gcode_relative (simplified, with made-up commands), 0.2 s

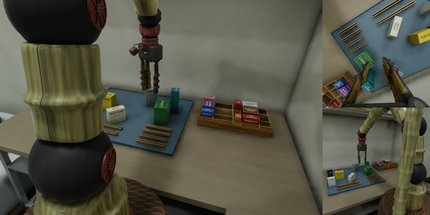R 604 -48 158, 0 -1 -100, 63 78 -1, 42. Base. Camera -209 -159 515, 87 7 -49, 9 -100 1

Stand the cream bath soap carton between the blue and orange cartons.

G91 G1 X-16.6 Y54.5 Z-0.3 A-0.1 B-0.1 C-5.9 S42.4
